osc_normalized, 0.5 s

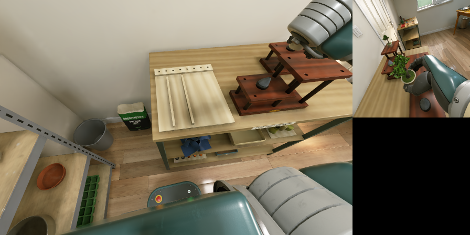R 442 -489 1089, 72 -29 -63, -38 -92 -1, 39, tips 15 18 124, 24 73 125, 6 71 125, -10 43 56, -22 42 51. Base. Camera 119 -19 1302, 52 -10 -85, -20 -98 0

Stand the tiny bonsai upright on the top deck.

[-0.157, -0.511, -0.108, -0.001, 0.015, -0.094, 0.49, 0.000, 0.000, 0.000, 0.000, 0.000, 0.000, 0.000, 0.000, 0.000, 0.000, 0.000, 0.000, 0.000, 0.000, 0.000, 0.000, 0.000, 0.000]
